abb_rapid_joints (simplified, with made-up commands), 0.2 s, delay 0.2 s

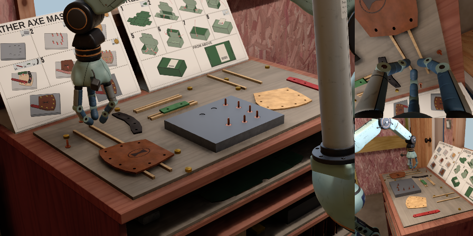R joints -31 49 71 -6 53 -2, 514 317 71, 0 0 -100, 82 58 0, 18, tips 0 -17 146, 15 8 146, -15 9 146. Torso joints 260. Base. Camera -636 973 630, 72 -57 -40, -63 -77 -4
MoveAbsJ [-30.6,48.8,70.9,-5.6,53.3,-1.5], v10, fine, tool0;
g_MoveTo 18.2;
Set_thumb [0.0,-17.0,146.3];
Set_index [14.7,8.3,146.4];
Set_middle [-15.1,8.9,146.1];
Set_torso [260.1];
Set_base [0.0,0.0,0.0];

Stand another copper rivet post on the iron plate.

MoveAbsJ [-34.4,59.1,52.0,-5.4,61.7,1.4], v400, fine, tool0;
g_MoveTo 18.9;
Set_thumb [0.0,-17.4,146.4];
Set_index [15.6,8.8,146.5];
Set_middle [-15.1,9.0,146.1];
Set_base [-0.1,0.0,0.0];
